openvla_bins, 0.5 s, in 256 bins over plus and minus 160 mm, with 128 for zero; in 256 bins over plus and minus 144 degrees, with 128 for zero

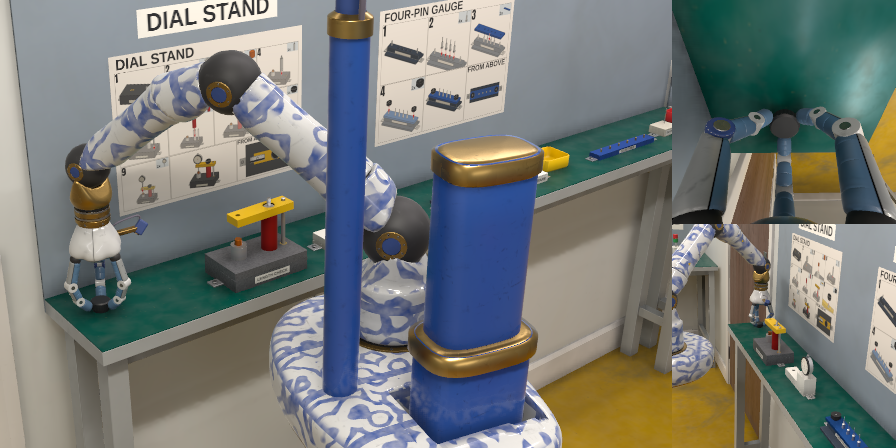R -417 132 1772, -2 91 41, 16 41 -90, 32, tips 0 -23 147, 22 12 147, -21 12 147. Base. Camera 895, 2 -91 -42

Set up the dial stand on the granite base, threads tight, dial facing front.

129 121 125 128 128 128 26 128 137 124 117 122 121 139 121 122 128 128 128
